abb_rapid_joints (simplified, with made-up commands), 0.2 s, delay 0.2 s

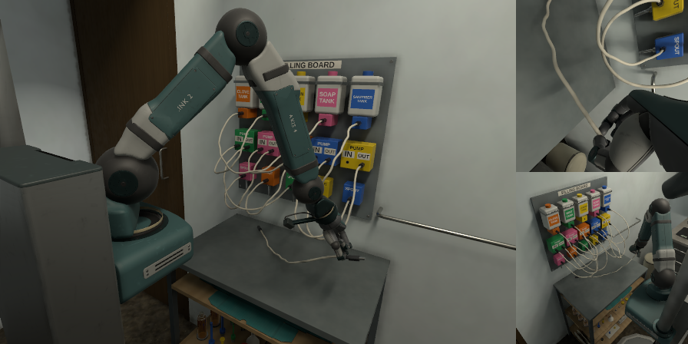R joints 41 34 124 -16 -58, 430 -349 165, -15 -54 -82, 97 5 -22, 0, tips 18 36 107, 19 53 108, 7 44 70. Torso joints 803. Base. Camera -251 -489 591, 82 50 -28, 53 -85 3
MoveAbsJ [41.0,34.5,123.7,-16.0,-58.3], v10, fine, tool0;
g_MoveTo 0.0;
Set_thumb [18.2,36.3,106.8];
Set_index [18.9,53.0,108.1];
Set_middle [6.6,43.5,69.9];
Set_torso [802.6];
Set_base [0.0,0.0,0.0];

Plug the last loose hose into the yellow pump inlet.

MoveAbsJ [40.5,16.2,128.9,0.8,-74.7], v400, fine, tool0;
g_MoveTo 0.2;
Set_thumb [18.2,43.9,102.8];
Set_index [19.9,46.5,104.5];
Set_middle [6.2,43.7,69.6];
Set_base [0.2,0.0,0.0];
